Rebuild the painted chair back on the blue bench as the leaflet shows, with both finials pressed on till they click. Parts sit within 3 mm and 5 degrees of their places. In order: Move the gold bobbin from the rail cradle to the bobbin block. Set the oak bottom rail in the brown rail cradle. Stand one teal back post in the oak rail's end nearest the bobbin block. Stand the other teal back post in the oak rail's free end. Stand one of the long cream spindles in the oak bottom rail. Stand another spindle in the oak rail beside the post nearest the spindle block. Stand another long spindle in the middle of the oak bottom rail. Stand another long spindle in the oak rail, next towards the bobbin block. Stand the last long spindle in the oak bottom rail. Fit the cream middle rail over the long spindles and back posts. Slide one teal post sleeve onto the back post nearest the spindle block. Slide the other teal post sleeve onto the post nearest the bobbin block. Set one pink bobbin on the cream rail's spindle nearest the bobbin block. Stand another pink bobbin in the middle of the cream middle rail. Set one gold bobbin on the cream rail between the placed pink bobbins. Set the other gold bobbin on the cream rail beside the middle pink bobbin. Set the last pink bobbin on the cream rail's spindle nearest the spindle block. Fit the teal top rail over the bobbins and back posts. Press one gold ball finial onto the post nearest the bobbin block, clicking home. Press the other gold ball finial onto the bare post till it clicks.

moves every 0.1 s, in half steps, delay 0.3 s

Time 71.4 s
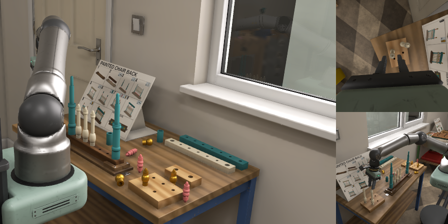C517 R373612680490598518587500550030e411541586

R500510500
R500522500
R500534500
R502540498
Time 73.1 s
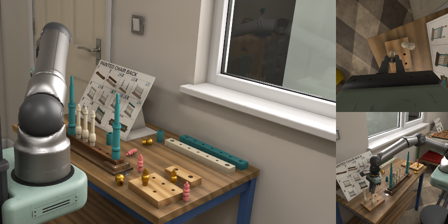C517 R373622680490598518587500550017e411544587

R509462482500502500500
R522462455500510500500
R533464427498520500500
R544468410496534500500
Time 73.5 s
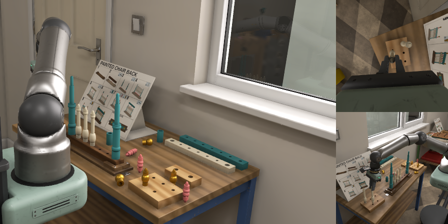C517 R374614679490598518587500549017e411541586

R548476406494544500500
R552480406494548500500
R552482406494548498500
R556486406494548498500
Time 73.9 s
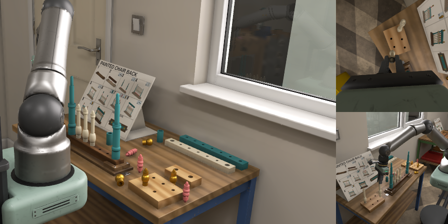C517 R381607662493598518595501531017e416522574

R558490408494550498500
R562492410496550498500
R564494412496548496500
R568494413498548496500
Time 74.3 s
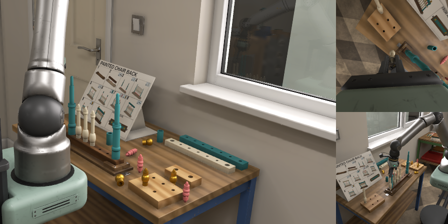C517 R393603642500599516600501495017e418506557

R571496417500548498500
R575500423502548498500
R581504427502548496500
R587506435502546496500
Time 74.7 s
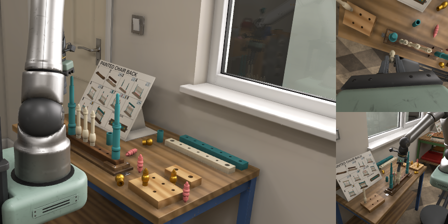C517 R408602622508599514591499458017e419496542

R592508446504546498500
R598516462504544498500
R597522474502538498500
R580532491502526498500
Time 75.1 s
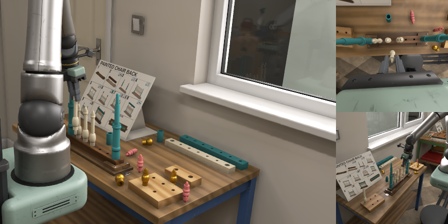C517 R426603607514598512570499429017e422491528

R556538502502514498500
R530532505
R510520502
R500508500500500500500
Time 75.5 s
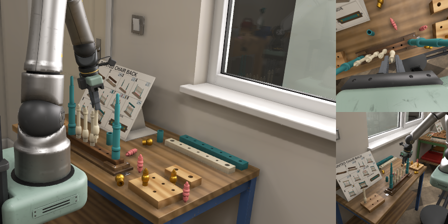C517 R445609602518598510551500414017e425491528

hold
hold
R500500500
R500504502500500502500
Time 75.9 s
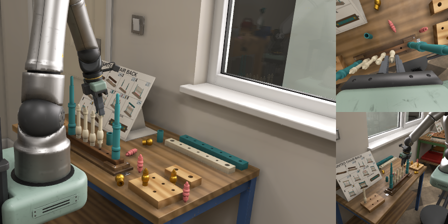C517 R447613603518598510549500413017e426492532

R502510502
R502512500
R500510500
R498510500
R498510500
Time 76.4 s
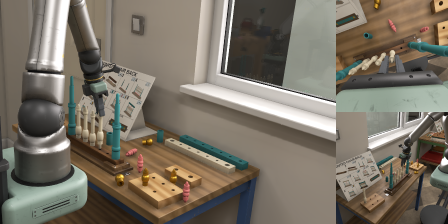C517 R447614603517598510549500413017e426493533

R500510500
R500510500
R500510500
R500510500
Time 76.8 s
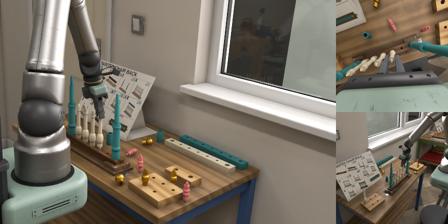C517 R447616603517598510549500413017e426493535

R500510500
R500508500
R500504500
R500502500
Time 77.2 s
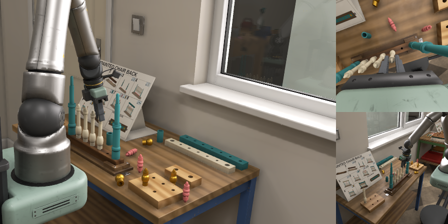C517 R447619603517598510549500413017e426494537

hold
hold
R500502500500500500510
hold
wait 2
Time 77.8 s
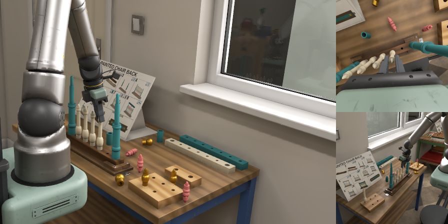C517 R447619603517598510549500413017e426494537

R500494500
R498486500
R496474498
R492462496
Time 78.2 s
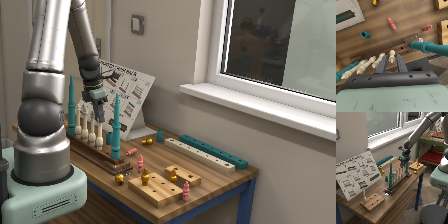C517 R447620603517598510549500413027e426494538

R490456504500498500503
R489456520
R486458543500490500500
R477454571500478500500
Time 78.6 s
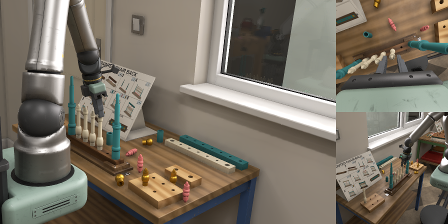C517 R446613602517598510550500413028e426493533

R471458587500466500500
R464468595502458500500
R456478596504454500500
R450486594504454500500
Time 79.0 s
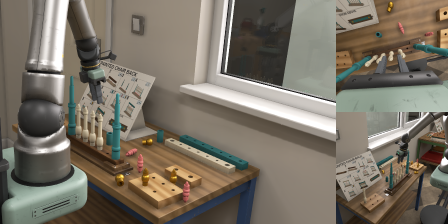C517 R442603614516598512560500420030e426492533

R448492594506454500500
R444496592508452500500
R440502590510452500500
R436506588510454500500
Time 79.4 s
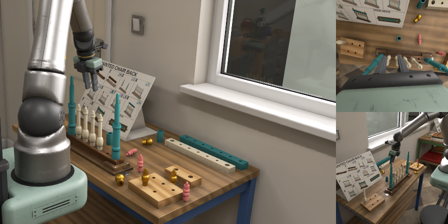C517 R432598635511598519583502445030e426497543

R435508585510454500500
R433510585512452500500
R431514581512452498500
R429516579512454498500
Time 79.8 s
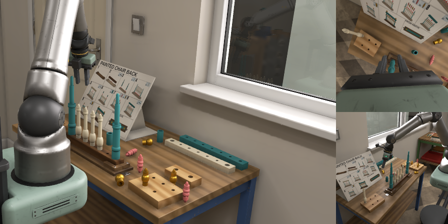C517 R419599655502596528598504478030e427504555

R425518577512454498500
R425520575512452498500
R421522571512454498500
R421526569510460500500
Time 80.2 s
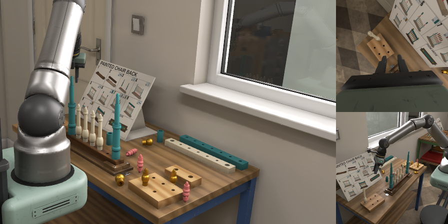C517 R403602673492594534599504515030e427515568

R430526559508472500500
R448524544504486500500
R467518527502494500500
R485516513
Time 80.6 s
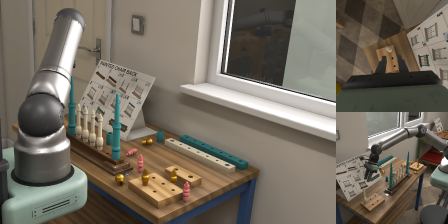C517 R387607689481591536589501546030e424531581

R496510504
hold
hold
hold
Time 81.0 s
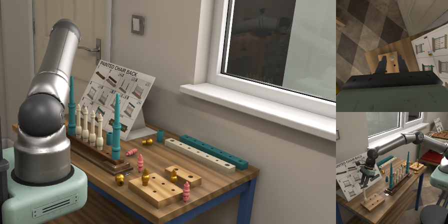C517 R381611694479591536587500550030e419542587

R500512500
R500524500
R502538500
R502544500
R500540500
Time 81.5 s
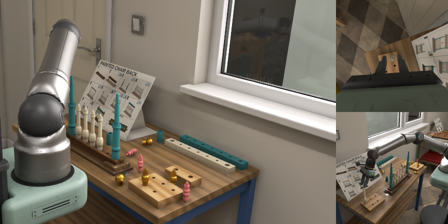C517 R380612694479591537587500550030e419542587

R500528500
R500514498
R500506500500500500470
R500500500
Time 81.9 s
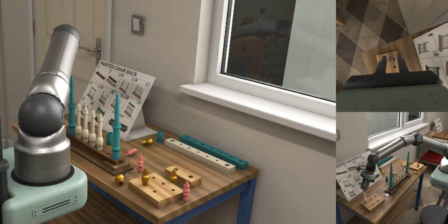C517 R381621694479591536587500550030e419545589

hold
hold
hold
R500494500
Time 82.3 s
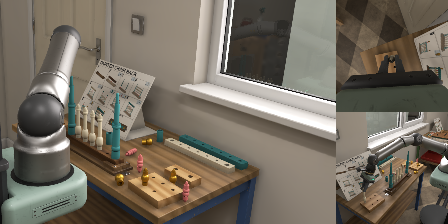C517 R381623694479591537587500550017e419546589

R500486500
R500474500
R502462500
R508450494500502500500
R519446483500504500500
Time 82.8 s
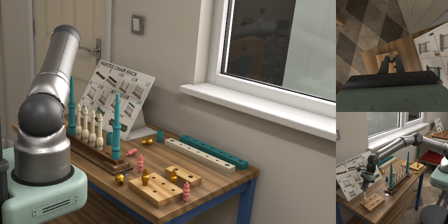C517 R381621694479591536587500550017e419545589

R541448464498514500500
R566452445498526500500
R579462435498538500500
R583474431496546500500
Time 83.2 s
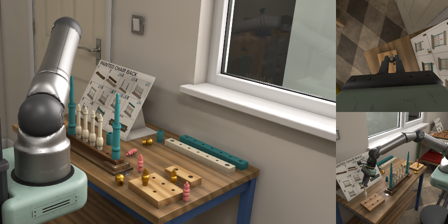C517 R384610691480591537588500547017e421539586

R585482431494550498500
R587484431494552498500
R587490429496552498500
R587494427496552498500
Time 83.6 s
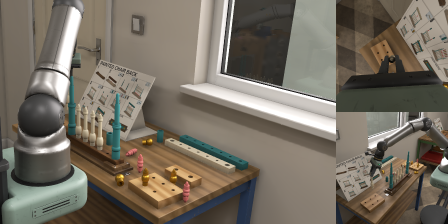C517 R401602676492591540598501518017e425519572

R585496425496550496500
R583498425496550496500
R579498423498550496500
R577500419500550496500
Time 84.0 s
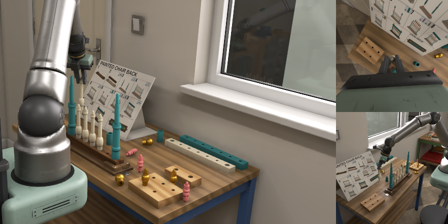C517 R420600661509592537598500479017e423507559

R573504417502548498500
R572506413502550498500
R566506409502550498500
R556508406502548498500
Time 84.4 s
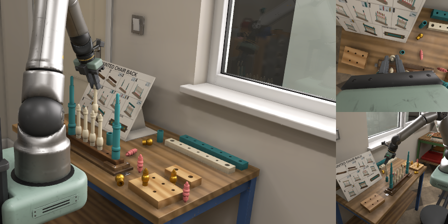C517 R438600643524592531583498444017e421500549

R548512402502548498500
R540514398502548498500
R528520395502544498500
R518526399502538500500
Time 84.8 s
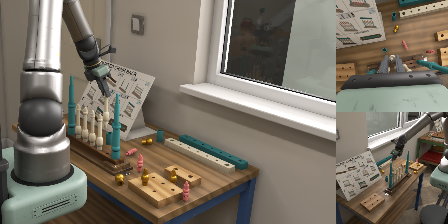C517 R451602622535591522556499417017e420495539

R505532418500524500500
R498536442500512500500
R495532470
R498520490500502500500
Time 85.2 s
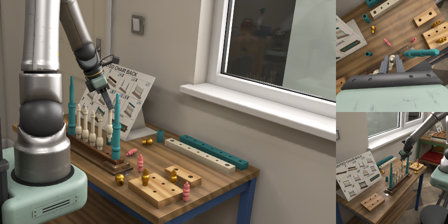C517 R457607600540591512529500404017e420491529

R500510500
hold
hold
hold
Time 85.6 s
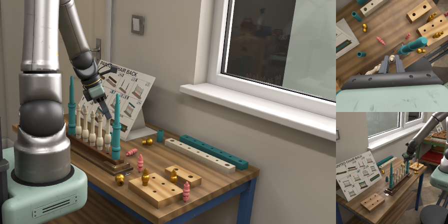C517 R456613594541591511525500403017e419491529

R500504500
R502508500
R502510500
R500510500
R500510500
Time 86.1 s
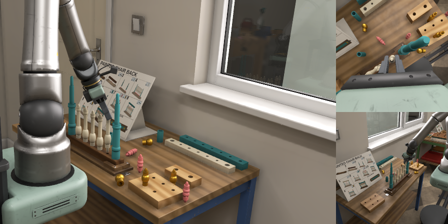C517 R456613594541591511525500403017e419492530

R500510502
R500510502
R500510500
R500510500
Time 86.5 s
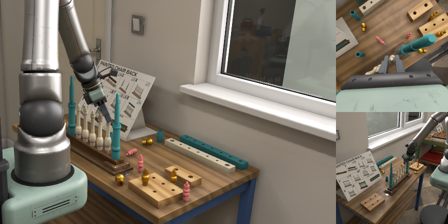C517 R456616594541591511525500403017e418492532

R500510500
R500510500
R500510500
R500508500
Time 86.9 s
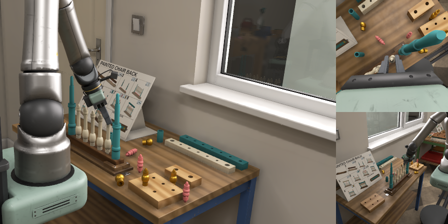C517 R456618594541591511525500403017e417493534

hold
hold
R500500500
hold
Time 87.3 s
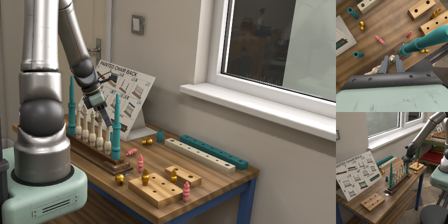C517 R456619594541591511525500403017e417494536

hold
hold
R500500500500500500510
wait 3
R500498500
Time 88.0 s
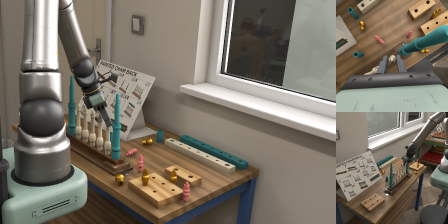C517 R456619594541591511525500403027e417494536

R496492500
R490482498
R482466495
R482456497498500500525
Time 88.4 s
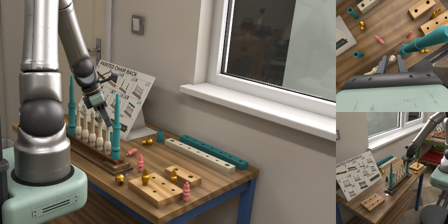C517 R456619594541591511525500403027e417494536

R498454512498502502500
R521460529500506502500
R546466548498514504500
R568472559496524508500
